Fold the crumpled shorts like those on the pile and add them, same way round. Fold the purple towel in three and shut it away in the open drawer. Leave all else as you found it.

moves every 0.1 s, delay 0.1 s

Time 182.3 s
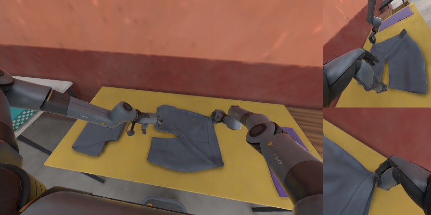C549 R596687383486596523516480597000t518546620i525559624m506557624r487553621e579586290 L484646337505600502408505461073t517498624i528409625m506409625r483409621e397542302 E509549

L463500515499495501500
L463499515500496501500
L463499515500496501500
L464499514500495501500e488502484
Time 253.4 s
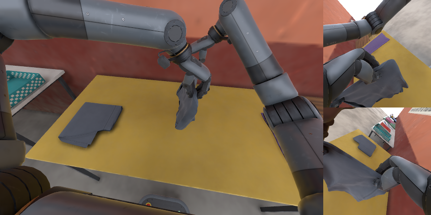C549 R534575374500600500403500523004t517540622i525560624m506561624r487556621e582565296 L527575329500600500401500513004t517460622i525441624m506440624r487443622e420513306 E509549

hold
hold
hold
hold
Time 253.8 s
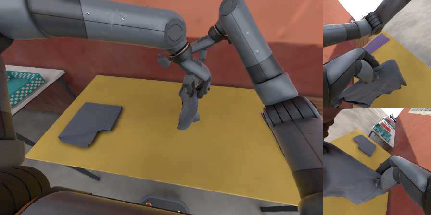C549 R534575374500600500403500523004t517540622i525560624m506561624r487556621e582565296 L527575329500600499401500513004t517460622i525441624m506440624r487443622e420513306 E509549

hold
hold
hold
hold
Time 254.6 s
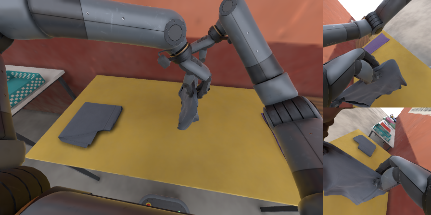C549 R534575374500600500403500523004t517540622i525560624m506561624r487556621e582565296 L527575329500600499401500513004t517460622i525441624m506440624r487443622e420513306 E509549

hold
hold
hold
hold
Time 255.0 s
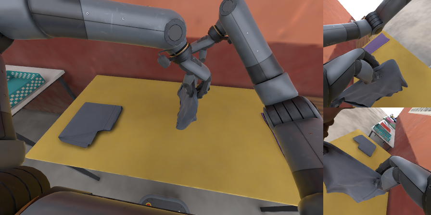C549 R534575374500600500403500523004t517540622i525560624m506561624r487556621e582565296 L527575329500600499401500513004t517460622i525441624m506440624r487443622e420513306 E509549

hold
hold
hold
hold
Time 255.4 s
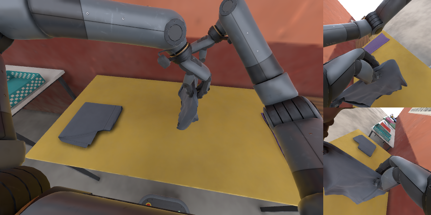C549 R534575374500600500403500523004t517540622i525560624m506561624r487556621e582565296 L527575329500600499401500513004t517460622i525441624m506440624r487443622e420513306 E509549

hold
hold
B500500501
B499500506
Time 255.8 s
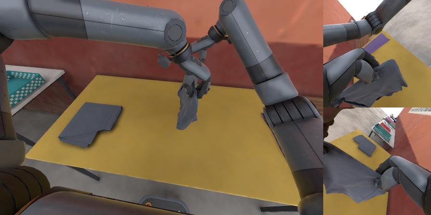C549 R534575374500600500403500523004t517540622i525560624m506561624r487556621e582565296 L527575329500600499401500513004t517460622i525441624m506440624r487443622e420513306 E509549

B499500513
B498500521
R498499500 L498500499500499500500 B497500528
B497500534
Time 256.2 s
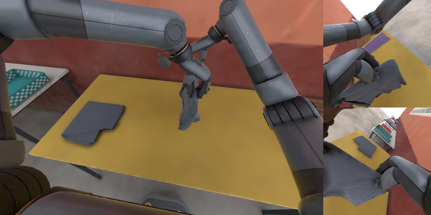C549 R534575374500600500403500523004t517540622i525560624m506561624r487556621e582565296 L527575329499600499401500513004t517460622i525441624m506440624r487443622e420513306 E509549

R498499500 B496500541
B495500546
R499500501 B495500552
L499500499 B495500557
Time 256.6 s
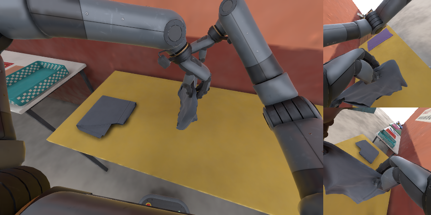C549 R534575374500600500403500523004t517540622i525560624m506561624r487556621e582565296 L527575329499600499401499513004t517460622i525441624m506440624r487443622e420513306 E509549

B494500563
B493500567
L499500499 B492500572
R499499500 B492499576
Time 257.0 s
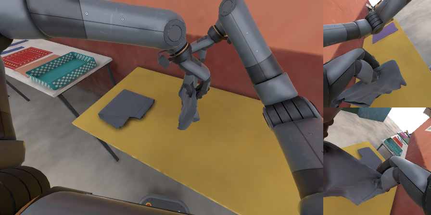C549 R534575374500600500403500523004t518540622i525560624m506561624r487556621e582565296 L527575329499600499401499513004t516460622i525441624m506440624r487443622e420513306 E509549

Ri499483493 B492499580
R498499500 L499500499 B492499582
B492499583
B492499585
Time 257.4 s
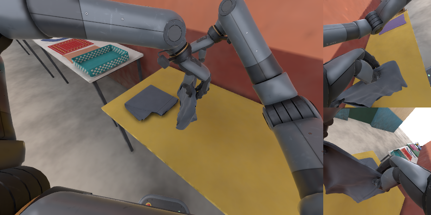C549 R534575374500600500403500523003t518540622i525560624m506561624r487556621e582565296 L527575329499600499401500513004t516460622i525441624m506440624r487443622e420513306 E509549

B491499586
Lm500510496 B491499586
B491499586
B492499585
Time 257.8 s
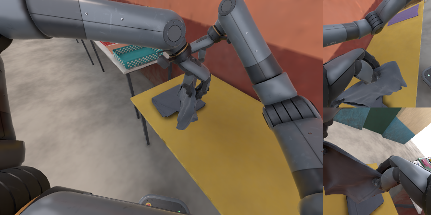C549 R534575374500600500403501523003t518540622i525560624m506560624r487556621e582565296 L527575329499600499401500513004t516461622i525441624m506440624r487443622e420513306 E509549

B492499584
L500500500 B492499581
B492499578
B492499575
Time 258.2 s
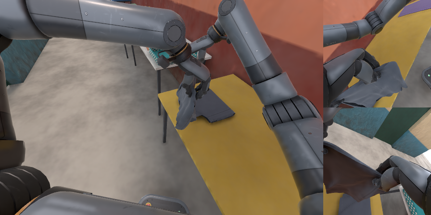C549 R534575374501600500403501523003t518540622i525560624m506560624r487556621e582565296 L527575329499600499401500513004t515461622i525441624m506440625r487443622e420513306 E509549

B493499572
B493499567
R501500500 B494499562
Rr500498500 B494499557
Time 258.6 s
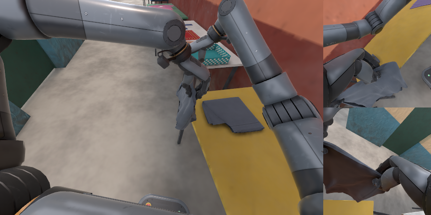C549 R534575374501600500403501523003t519540622i525560624m506560624r487556621e582565296 L527575329500600499401500513004t515461622i525441624m506440625r487443622e420513306 E509549

R502499500 B495499552
B496499546
L501500499 B496499540
B497500533
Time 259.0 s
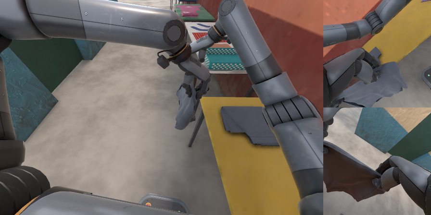C549 R534575374501600500403501523003t519540622i525560624m506560624r487555622e582565296 L526575329500600499401500513004t515461622i525441624m506440625r487443622e420513306 E509549

B497500527
R502499499 L502500500 B498500520
B499500514
B500500506
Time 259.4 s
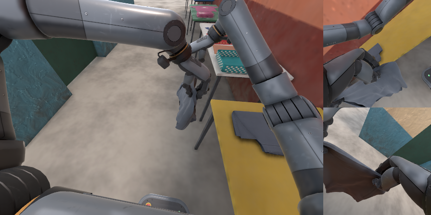C549 R534575374501600500403501523003t519540622i525560624m506560624r487555622e582565296 L527575329500600499401500513004t515461622i525441624m506440625r487443622e420513306 E509549

B502500502
R501500500 B508500500
B516500500
L501501502500500500500 B523500501
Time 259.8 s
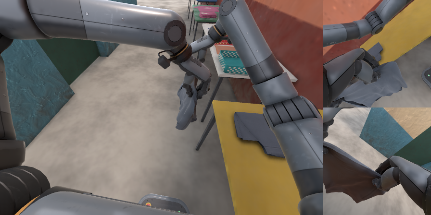C549 R534574374500600500403500523003t519540622i525560624m506560624r487555622e582565297 L527575329500600500401500513004t515461622i525441624m506440625r487443622e420513307 E509549

B530500501
B537500502
B543500502
B548500502
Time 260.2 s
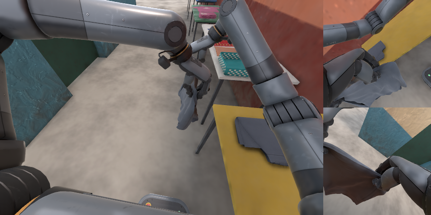C549 R534575374500600500403500523003t519540622i525560624m506560624r487555622e582565296 L527575329499600500401500513004t515461622i525441624m506440625r487443622e420513307 E509549

B553500501
B557500501
L500500501 B561500501
B563500500
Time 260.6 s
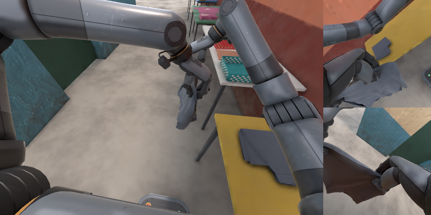C549 R534575374500600500403500523003t519540622i525560624m506560624r487555622e582565296 L527575329500600500401500513004t515461622i525441624m506440625r487443622e420513307 E509549

B565500500
B566500500
B566500500
B565500500
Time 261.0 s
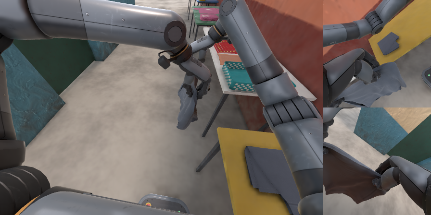C549 R534575374500600500403500523003t519540622i525560624m506560624r487555622e582565296 L527575329500600500401500513004t515461622i525441624m506440625r487443622e420513306 E509549

B564500500
B562500500
B558500499
B553500499
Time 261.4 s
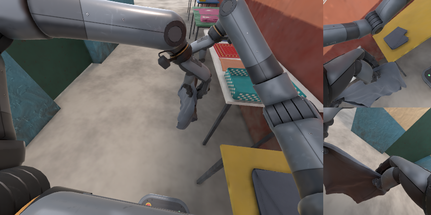C549 R534575374500600500403500523003t519540622i525560624m506560624r487555622e582565296 L527575329500600500401500513004t515461622i525441624m506440625r487443622e420513306 E509549

B549500500
B544500500
B538500500
B531500500
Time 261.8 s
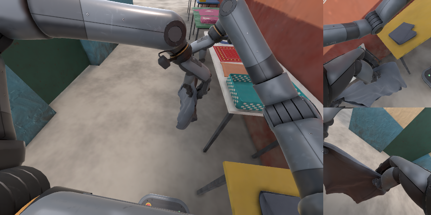C549 R534575374500600500403500523003t519540622i525560624m506560624r487555622e582565296 L527575329499600499401500513004t515461622i525441624m506440625r487443622e420513306 E509549

B524500500
B517500500
B510500500
B504500498
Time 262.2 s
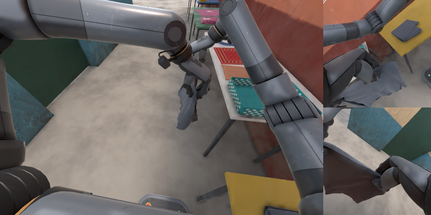C549 R534575374500600500403500523003t519540622i525560624m506560624r487555622e582565295 L527575329499600499401500513004t515461622i525441624m506440625r487443622e420513306 E509549

B501500493
B500500486
B501500477
R502500500 B502500469
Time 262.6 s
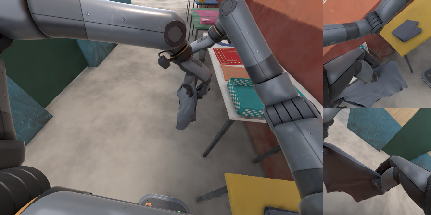C549 R534575374501600500403501523003t519540622i525560624m506560624r487555622e582565296 L527575329500600500401500513004t515461622i525441624m506440625r487443622e420513307 E509549

R503500501 L502500500 B503500462
B503500456
B504500451
B504500445
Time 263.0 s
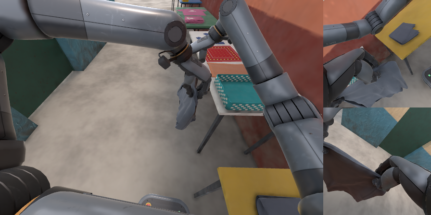C549 R535575374500600500403501523003t519540622i525560624m506560624r487555622e582565296 L527575329500600500401500513004t515461622i525441624m506440625r487443622e420513306 E509549

R501499499 B504500440
L501499499 B505500434
B506499429
B506499425
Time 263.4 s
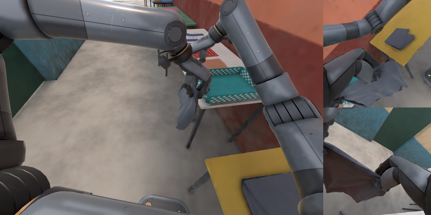C549 R535575374501600500403501523003t518540622i525560624m506560624r487555622e582565296 L527575329500600500401500513004t515461622i525441624m506440625r487443622e420513306 E509549

L501500499500501500500 B505499422
B506499420
B506499417
R501499499 B506499416
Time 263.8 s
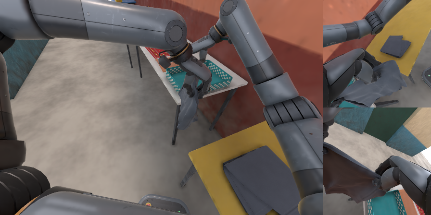C549 R535575374500600500403500523003t518541622i525560624m506560624r487555622e582565296 L527575329500600499401500514004t516461622i525441624m506440625r487443622e420513306 E509549

B506499415
Lr500503499 B506499415
B506499416
B506499419
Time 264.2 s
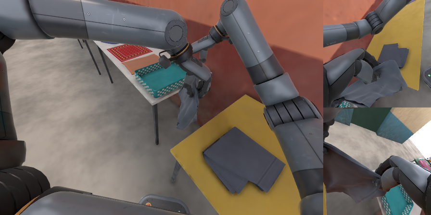C549 R535575374500600500403500523003t517541622i525560624m506560624r487555622e582565296 L527575329500600499401500514003t516461622i525441624m506440625r487443622e420513306 E509549

B506499421
B506499424
B505499427
B505499431
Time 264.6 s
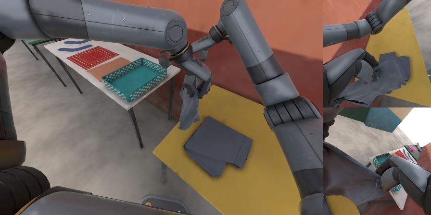C549 R535575374500600500403500523003t517541622i525560624m506560624r487555622e582565296 L527575329500600500401500514003t516461622i525441624m506440625r487443622e420513307 E509549

R499498499 B504499436
B504499441
R498499500 B504499448
B503499454
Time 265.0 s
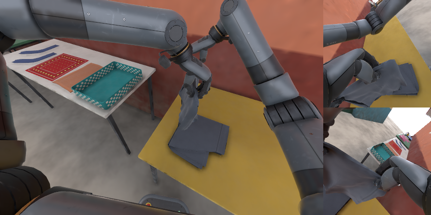C549 R535575374500600500403500523003t517541622i525560624m506560624r487555622e582565296 L527575329500600500401500514003t516461622i525441624m506440625r487443622e420513307 E509549

B502499460
B502499466
L498499498 B502499473
R499499500 B501499482
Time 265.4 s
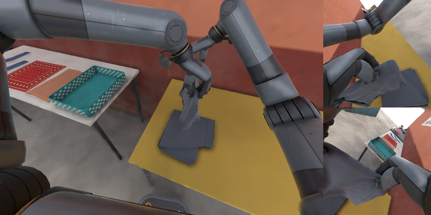C549 R535575374500600500403500523003t517541622i525560624m506560624r487555622e582565296 L527575329500600500401500514003t516461622i525441624m506440625r487443622e420513307 E509549

R497499501 L498500499500499500500 B501499490
R497499500
hold
hold
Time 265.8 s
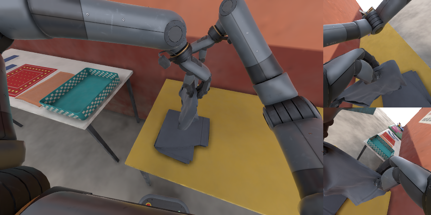C549 R534575374500600500403500523003t517541622i525560624m506560624r487555622e582565296 L527575329500600500401500513003t516461622i525441624m506440625r487443622e420513306 E509549

hold
hold
hold
hold
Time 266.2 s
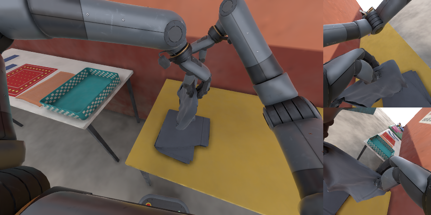C549 R534575374500600500403500523003t517541622i525560624m506560624r487555622e582565296 L527575329500600500401500513003t516461622i525441624m506440625r487443622e420513306 E509549

B500500500
hold
R500499499
hold
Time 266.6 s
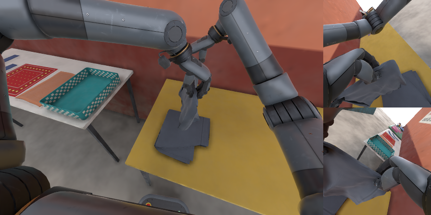C549 R534575374500600500403500523003t517541622i525560624m506560624r487555622e582565296 L527575329500600500401500513003t516461622i525441624m506440625r487443622e420513306 E509549

hold
hold
hold
hold
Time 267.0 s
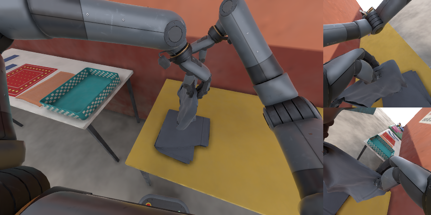C549 R534575374500600500403500523003t517541622i525560624m506560624r487555622e582565296 L527575329500600500401500513003t516461622i525441624m506440625r487443622e420513306 E509549

hold
hold
hold
hold
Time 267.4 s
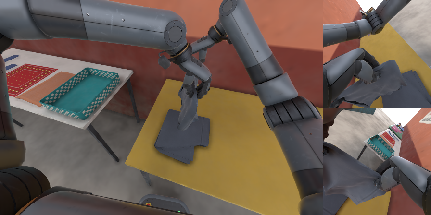C549 R534575374500600500403500523003t517541622i525560624m506560624r487555622e582565296 L527575329500600500401500513003t516461622i525441624m506440625r487443622e420513306 E509549

hold
hold
R503500497 L502500497
R507500494500501499500 L505500494500501499500
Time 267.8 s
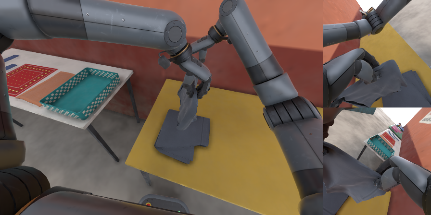C549 R534575374500600500403500523003t517541622i525560624m506560624r487555622e582565296 L527575329500600500401500513003t516461622i525441624m506440625r487443622e420513306 E509549

R511500490499501498500 L507499491500502498500
R513499488499501498500 L508499489499502497500
R514499487499502497500 L509500488499502497500
R515500486499502497500 L511500487499503497500
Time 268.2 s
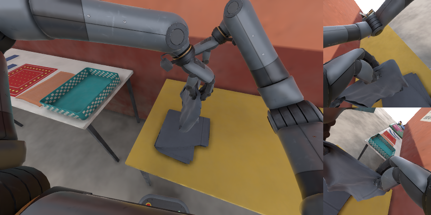C549 R538575370503600499403503524003t517541622i525560624m506560624r487555622e586567294 L530575326502600499401502515003t516460622i525441624m506440625r487443622e421514307 E509549

R518501484499502497500 L512500486500503497500
R520501483499502496500 L513501485500503496500
R520501483498503496500 L515502485499503496500
R520501483498503496500e519499487 L514502485499504496500e507500503
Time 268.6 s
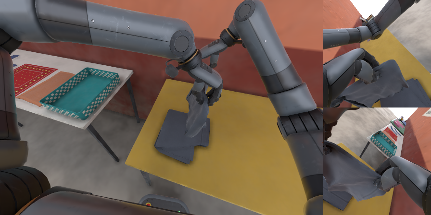C549 R546575364508600498404508527003t517541622i525560624m506560624r487555622e592569289 L535575320507600498402507519003t517460622i525441624m506440625r487444622e423514308 E509549

R519502484499502496500e522494485 L514501487499504495500
R519503485499502496500e519496486 L514502487499503495500
R518503487498502496500e515498487 L514503488499503496500
R517503488498502496500e516493487 L514503489499503496500
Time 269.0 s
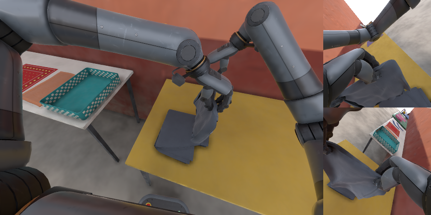C549 R554576357513599496406514530003t517541622i525560624m506560624r487555622e600569283 L542576314513599496404514524003t517460622i525441624m506440625r487444622e426515310 E509549

R517503489499503496500e517490486 L514504490499504495500
R517504490499503496500e514494487 L513505491499504495500
R516504491498502496500 L514504491499503496500
R515505492498502496500 L514505492499503496500
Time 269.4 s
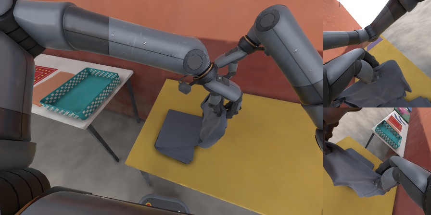C549 R562578352519598493408520534003t517540622i525560624m506560624r487555622e607566277 L548578310519598494406520529003t517460622i525441624m506440625r487444622e430518312 E509549

R516508492498502494500 L514508493499502493500
R516511493497501492500 L514512494498501491500
R515516495497500491500e506494494 L514517495497500491500
R512521496497500491500e507492493 L513521496497500491500
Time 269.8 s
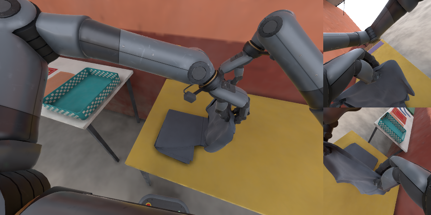C549 R569582348527596489411529535003t517540622i525560624m506560624r487555622e610566274 L555582307528596491410529531003t517460622i525441624m506440625r487444622e433523315 E509549

R508522497497500491500e504495496 L508522497497500491500
R503521499497500492500 L503522498497500492500
R500519500498500493500 L499520500498500493500
R498518500498499495500 L497518501498500495500
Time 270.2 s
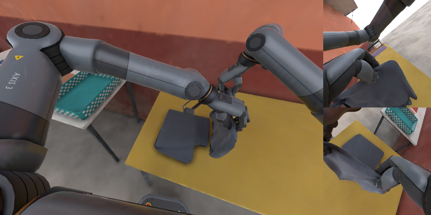C549 R573591347539591485415542533003t517540622i525559624m506560624r487555622e611564273 L559591305539591486414542530003t517460622i525441624m506440625r487444622e434533318 E509549

R497516500498499496500 L497515500499500496500
R497514500499500496500 L498514500499500496500
R497511500499500497500 L498512500499500497500
R497509501499500498500 L497509501499500497500
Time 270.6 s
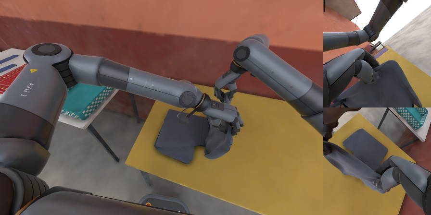C549 R573598347545588483418548532003t517540622i525559624m506560624r487555622e610566274 L558598305545588484417548529003t517460622i525441624m506440625r487444622e432543320 E509549

R498505500500500499500 Li499515494
R499501500 L499501500
hold
hold
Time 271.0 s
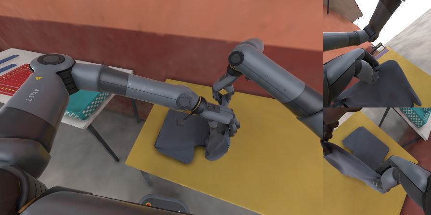C549 R572601347547587482419550531003t517540622i525559624m506560624r487555622e609567274 L558601306548586483418550528003t517460622i525441624m506440625r487444622e430548319 E509549

hold
hold
hold
R499499500
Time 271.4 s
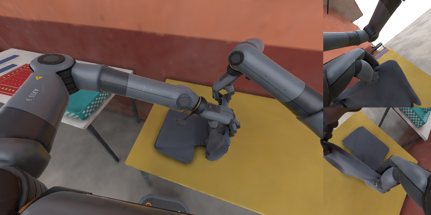C549 R572601348546587482419550531003t517540622i525559624m506560624r487555622e609567274 L558601306547586483418550528003t517460622i525441624m506440625r487444622e430548319 E509549

hold
hold
hold
hold
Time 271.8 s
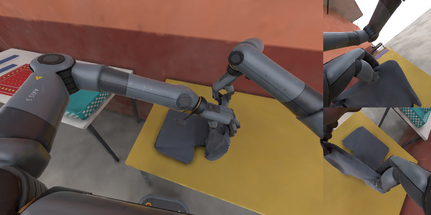C549 R572601348546587482419550531003t517540622i525559624m506560624r487555622e609567275 L558601306547587484418550528003t517460622i525441624m506440625r487444622e430548320 E509549

hold
hold
hold
hold
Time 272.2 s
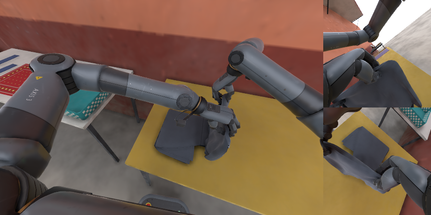C549 R572601348546587482419550531003t517540622i525559624m506560624r487555622e609567275 L558601306547587484418550528003t517460622i525441624m506440625r487444622e430548320 E509549

hold
hold
hold
hold
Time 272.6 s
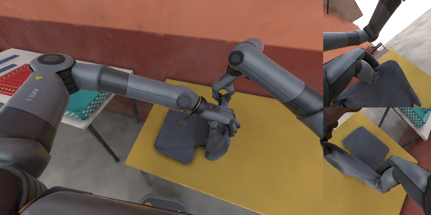C549 R572601348546587482419550531003t517540622i525559624m506560624r487555622e609567275 L558601306547587483418550528003t517460622i525441624m506440625r487444622e430548319 E509549

hold
R499501500 L499501500
R498503500 L497503500
R497505500 L496505501e499500500
R496505501 L496506501e499500500
